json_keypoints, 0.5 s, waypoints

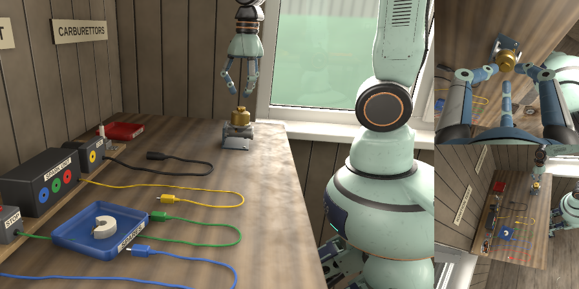R 285 -139 156, 1 0 -100, -97 26 -1, 33, tips 0 -25 146, 21 12 147, -21 12 147. Base. Camera 404 728 325, -6 -93 -36, -100 5 4
{"arm": {"points": [283.6, -139.4, 275.6, 310.2, -145.9, 155.8, 259.0, -132.3, 155.4], "thumb": [0.0, -24.7, 146.4], "index": [21.2, 12.1, 146.8], "middle": [-21.1, 12.1, 146.8]}, "base": [0.0, 0.0, 0.000]}

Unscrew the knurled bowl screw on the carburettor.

{"arm": {"points": [285.4, -131.3, 262.3, 312.0, -138.5, 142.5, 261.0, -123.6, 142.1], "thumb": [0.0, -24.8, 146.4], "index": [20.9, 12.5, 146.9], "middle": [-21.4, 12.4, 146.9]}, "base": [0.2, -0.3, 0.000]}
